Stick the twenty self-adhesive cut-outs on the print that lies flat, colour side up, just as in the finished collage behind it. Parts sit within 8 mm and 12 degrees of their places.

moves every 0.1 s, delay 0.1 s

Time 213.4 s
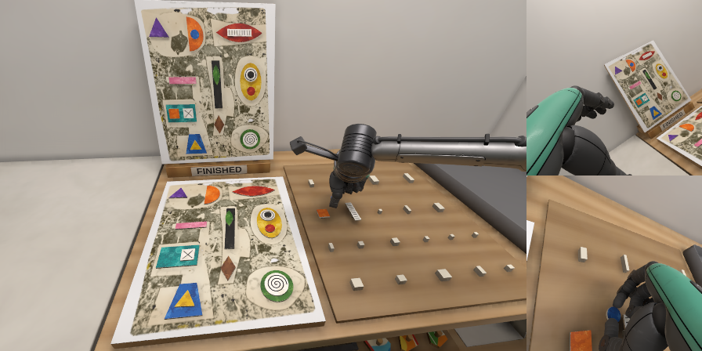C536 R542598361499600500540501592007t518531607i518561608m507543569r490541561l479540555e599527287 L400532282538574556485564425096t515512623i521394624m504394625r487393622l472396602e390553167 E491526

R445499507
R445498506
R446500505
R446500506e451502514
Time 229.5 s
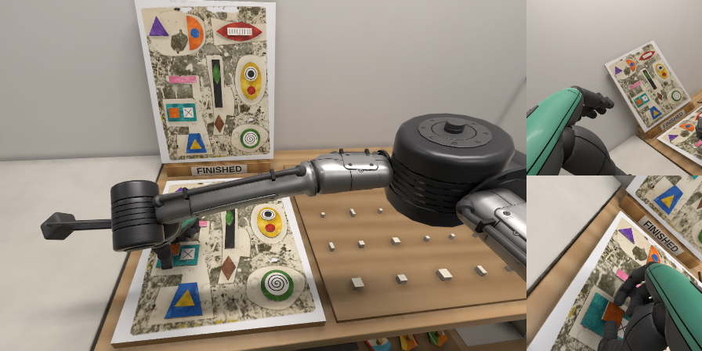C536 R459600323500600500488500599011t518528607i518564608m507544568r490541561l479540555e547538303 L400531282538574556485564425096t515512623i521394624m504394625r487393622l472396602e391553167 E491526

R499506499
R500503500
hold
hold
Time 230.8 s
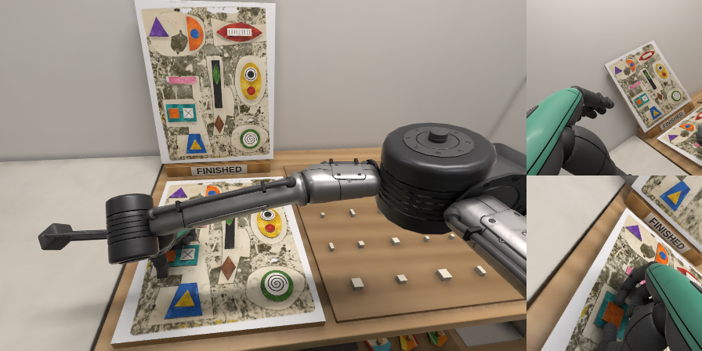C536 R457603322499600500489500599016t518525607i518566608m507544568r490541561l479540555e545540303 L400532282538574556485564425096t515512623i521394624m504394625r487393622l472396602e390553167 E491526

Rt499495500i498511500m500500504r500499503l500499503
Ri499508500m500500504r500499503
Ri500503500l500499502
R500499500i500498500r500500502
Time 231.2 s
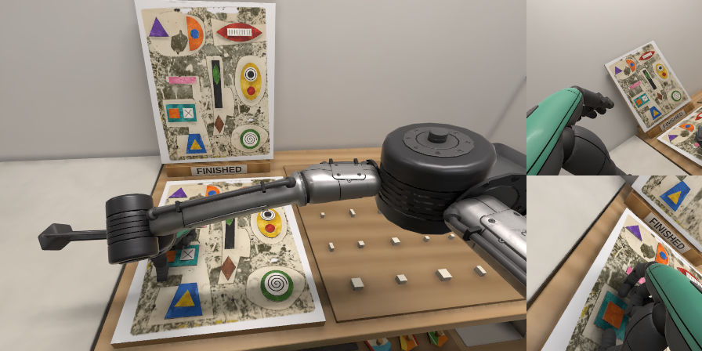C536 R457603322499600499489500599027t516519607i516579607m507544573r491540564l478539558e545540303 L400532282538574556485564425096t515512623i521394624m504394625r487393622l472396602e390553167 E491526

R500497500i501496500m499500501l501500501
R500491500i500496500
R501484500i500498500
R502474500
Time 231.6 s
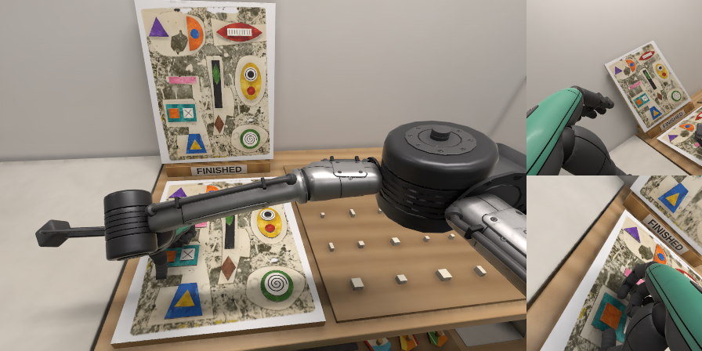C536 R457601322499600499489500599026t516519607i516575608m506544574r491540566l479539559e545539303 L400532282538574556485564425096t515512623i521394624m504394625r487393622l472396602e390553167 E491526

R506465500e507481500
R516460500e517477500
R527461499
R539472499
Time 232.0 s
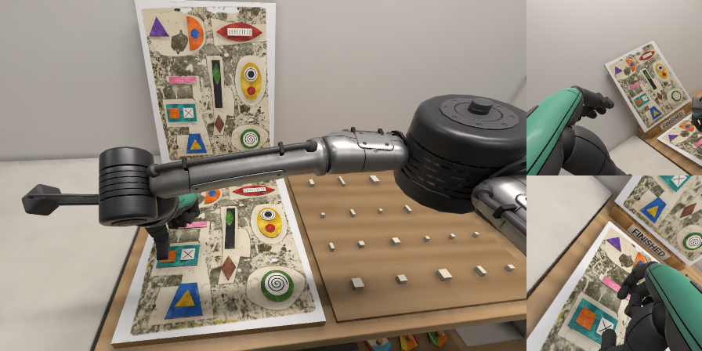C536 R462586322499600500489500599025t516519607i516575608m506544574r491540566l479539559e549532303 L400532282538574556485564425096t515512623i521394624m504394625r487393622l472396602e391553167 E491526

R549486499
R553495499e552496493
R554499499
R554500499
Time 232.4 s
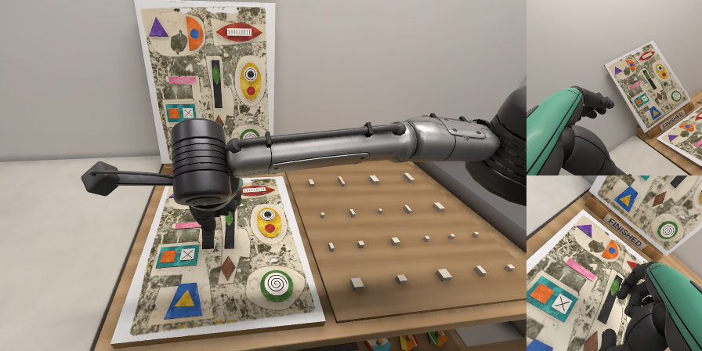C536 R482580322498600500489500599025t516519607i516575608m506544574r491540566l479539559e568529301 L400532282538574556485564425096t515512623i521394624m504394625r487393622l472396602e390553167 E491526

R553501498
R553500498
R554500499e550503470
R554500499e548504465
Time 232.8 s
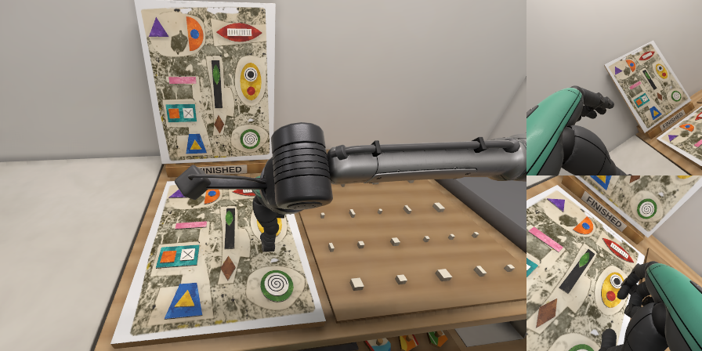C536 R504581321498600500489500599025t516519607i516575608m506544574r491540566l479539559e591531293 L400532282538574556485564425096t515512623i521394624m504394625r487393622l472396602e390553167 E491526

R552500498e545506461
R548500498e541507459
R543499499
R533500499
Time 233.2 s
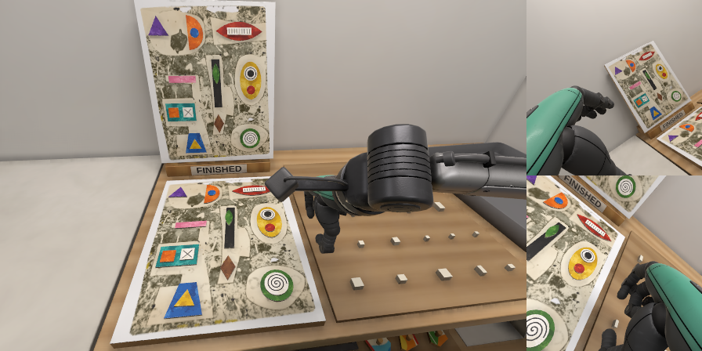C536 R526580320498600500489499599025t516519607i516575608m506544574r491540566l479539559e611533276 L400531282538574556485564425096t515512623i521394624m504394625r487393622l472396602e390553167 E491526

R523500500
R511500500
hold
R500500500
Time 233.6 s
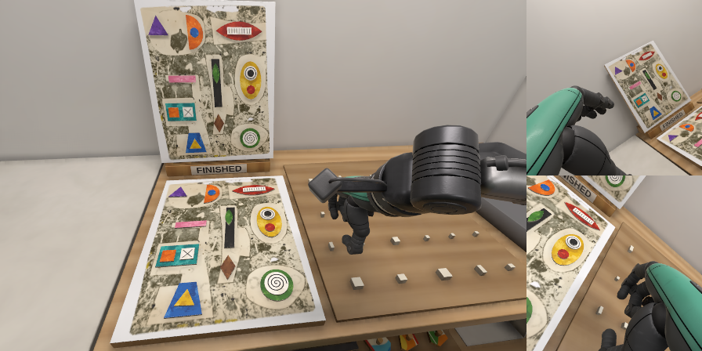C536 R534580320499600500489500599025t516519607i516575608m506544574r491540566l479539559e618535266 L400531282538574556485564425096t515512623i521394624m504394625r487393622l472396602e390553167 E491526

hold
hold
hold
hold
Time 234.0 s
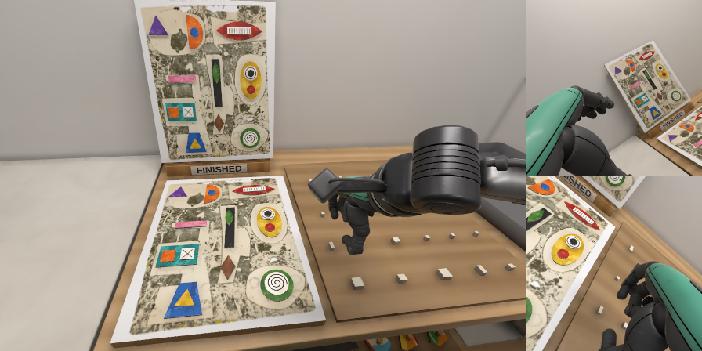C536 R534580320499600500489500599025t516519607i516575608m506544574r491540566l479539559e618535266 L400531282538574556485564425096t515512623i521394624m504394625r487393622l472396602e390553167 E491526

hold
hold
hold
hold
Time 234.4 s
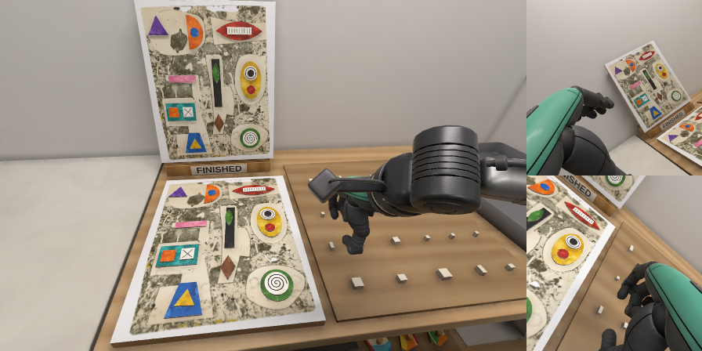C536 R534580320499600500489500599025t516519607i516575608m506544574r491540566l479539559e618535266 L400531282538574556485564425096t515512623i521394624m504394625r487393622l472396602e390553167 E491526

done
